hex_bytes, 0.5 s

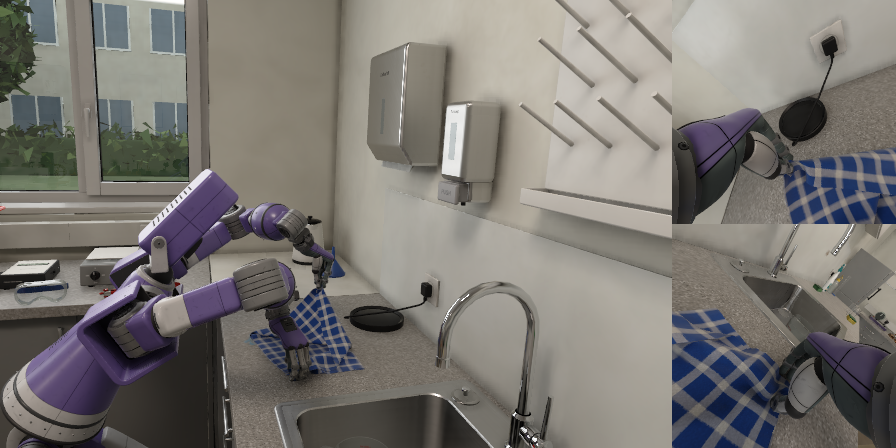R -81 595 1093, 2 100 -3, 61 -4 -79, 36, tips 15 22 124, 21 73 126, 4 72 125, -13 71 122. L -28 456 1376, 0 100 0, -76 0 -65, 0, tips 14 -38 125, 20 -51 126, 4 -51 125, -12 -47 122. Camera 1524, 1 19 98, 100 -4 0

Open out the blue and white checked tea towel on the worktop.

80884276282D7F980391E8037ED7FF7FF7F1802800800800800800800801800800800800800FFF800800800800800800800800800800800800
